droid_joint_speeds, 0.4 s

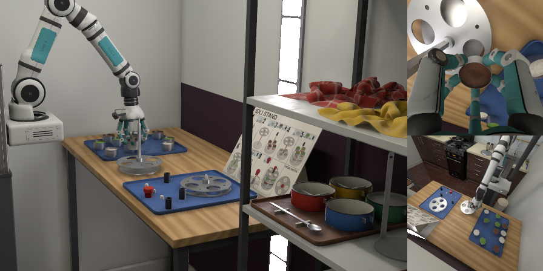R joints 4 15 129 -9 35 -60, 466 -50 106, 2 -9 -100, 45 89 -7, 51, tips 0 -33 146, 32 -10 146, 20 27 146, -20 28 146, -32 -10 146. Torso joints 724. Base. Camera -348 -2232 707, 45 86 -24, 89 -46 2

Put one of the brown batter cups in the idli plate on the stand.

[0.11, -0.06, 0.08, 0.02, -0.04, -0.12, 0.77, 0.000, 0.000, 0.000, 0.000, 0.000, 0.000, 0.000, 0.000, 0.000, 0.000, 0.000, 0.000, 0.000, 0.000, 0.000, 0.000, 0.000, 0.000, 0.000]
